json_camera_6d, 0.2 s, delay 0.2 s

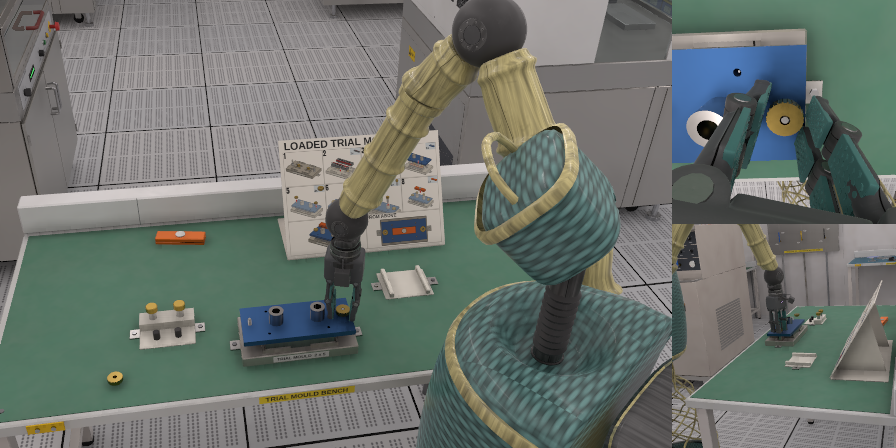R 15 180 1597, -3 83 56, 99 10 -10, 34. Base. Camera 1122, 3 -83 -56
{"arm": {"position": [0.015, 0.180, 1.597], "rotation": [0.136, -0.552, 0.823, 0.990, 0.102, -0.095], "gripper": 0.034}, "base": [0.000, 0.000, 0.000]}

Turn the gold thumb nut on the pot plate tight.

{"arm": {"position": [0.015, 0.181, 1.597], "rotation": [-0.687, -0.424, 0.590, 0.726, -0.365, 0.583], "gripper": 0.034}, "base": [0.000, 0.000, 0.000]}
